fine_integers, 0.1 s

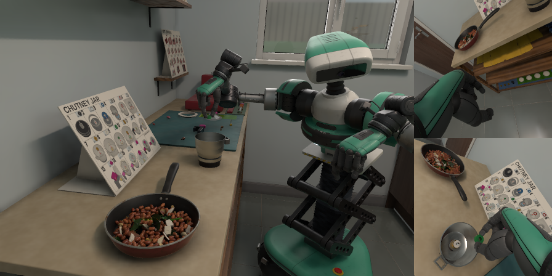R 590 -206 993, 0 0 -100, 100 -5 0, 7, tips 15 31 124, 16 60 126, 7 46 63, -10 43 56, -22 41 51. L 475 273 912, 0 -1 -100, -90 43 0, 22, tips 15 -21 124, 15 -73 126, 6 -43 74, -10 -40 66, -21 -39 59. Base. Camera 1206 612 1244, -57 -76 -32, -81 59 3
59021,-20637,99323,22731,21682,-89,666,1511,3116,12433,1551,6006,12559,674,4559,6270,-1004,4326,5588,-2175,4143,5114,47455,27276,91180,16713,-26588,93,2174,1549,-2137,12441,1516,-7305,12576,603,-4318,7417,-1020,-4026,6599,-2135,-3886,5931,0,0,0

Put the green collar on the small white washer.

58840,-19657,94579,22542,21881,-93,0,1621,4043,12169,1657,5122,12251,666,4478,6345,-1016,4354,5563,-2106,4057,5198,47470,27205,91181,16715,-26590,88,2185,1541,-2149,12441,1575,-7339,12573,589,-4356,7385,-1023,-4028,6616,-2118,-3936,5844,-17,-2,0
